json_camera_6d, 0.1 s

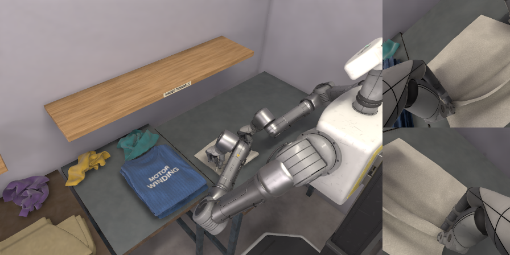R 285 100 1539, 16 84 52, -65 -31 69, 0, tips 17 40 134, 18 59 134, 7 48 68, -11 46 60. L 131 184 1442, 14 85 51, 57 35 -74, 0, tips 17 -41 134, 18 -57 135, 7 -49 68, -11 -47 60. Base. Camera 1139, 0 -74 -67
{"right": {"position": [0.285, 0.100, 1.539], "rotation": [-0.739, 0.454, -0.498, -0.654, -0.307, 0.691], "gripper": 0.000, "thumb": [0.017, 0.040, 0.134], "index": [0.018, 0.059, 0.134], "middle": [0.007, 0.048, 0.068], "ring": [-0.011, 0.046, 0.060]}, "left": {"position": [0.131, 0.184, 1.442], "rotation": [0.808, -0.397, 0.436, 0.573, 0.354, -0.739], "gripper": 0.000, "thumb": [0.017, -0.041, 0.134], "index": [0.018, -0.057, 0.135], "middle": [0.007, -0.049, 0.068], "ring": [-0.011, -0.047, 0.060]}, "base": [0.000, 0.000, 0.000]}

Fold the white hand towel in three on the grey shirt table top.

{"right": {"position": [0.287, 0.095, 1.531], "rotation": [-0.739, 0.454, -0.498, -0.654, -0.307, 0.691], "gripper": 0.000, "thumb": [0.018, 0.052, 0.130], "index": [0.020, 0.049, 0.130], "middle": [0.007, 0.048, 0.068], "ring": [-0.011, 0.047, 0.060]}, "left": {"position": [0.134, 0.177, 1.432], "rotation": [0.808, -0.397, 0.436, 0.573, 0.354, -0.739], "gripper": 0.000, "thumb": [0.018, -0.056, 0.129], "index": [0.020, -0.046, 0.131], "middle": [0.007, -0.049, 0.068], "ring": [-0.011, -0.047, 0.060]}, "base": [0.000, 0.000, 0.000]}
